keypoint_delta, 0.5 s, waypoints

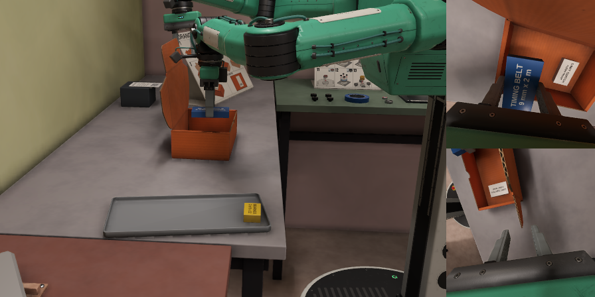R -114 224 1575, 9 98 -20, -98 12 14, 39. L -31 338 1317, 0 100 0, 3 0 100, 55. Base. Camera 465, 0 32 95, 100 -1 0

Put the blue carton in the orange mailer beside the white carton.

R500500501500500499500500499 L501502563504500495492501505 B500500500
